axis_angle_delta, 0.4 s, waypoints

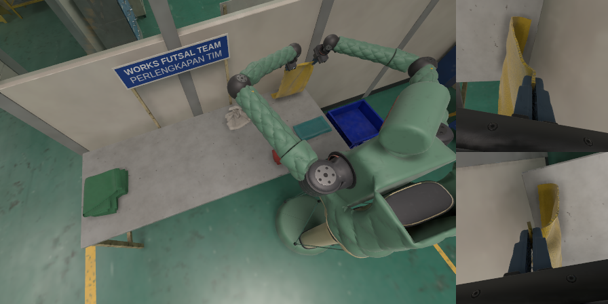R 919 -299 1141, 37 5 -93, -93 1 -37, 4. L 917 -83 1168, 37 -14 -92, 93 0 38, 3. Base. Camera -75 601 2160, 46 -7 -88, -33 -94 -9

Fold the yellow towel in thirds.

right position: -4.5 -0.2 -3.0; rotation: -0.01 1.00 0.09 1.8; gripper: 0.0
left position: -4.4 0.2 -2.9; rotation: 0.14 0.98 0.15 1.8; gripper: 0.0
base: 0.0 0.0 0.0
